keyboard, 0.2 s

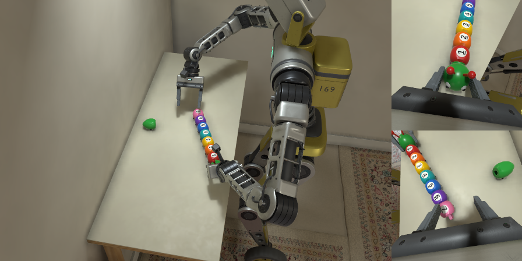R -29 1079 1173, -8 84 -54, -99 0 13, 78. L 83 1135 874, -16 74 65, 97 0 23, 55. Base. Camera 1898, 0 73 69, 100 0 0

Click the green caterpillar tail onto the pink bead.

R> a31 f3 s14 i2 e16 l1 L> x13
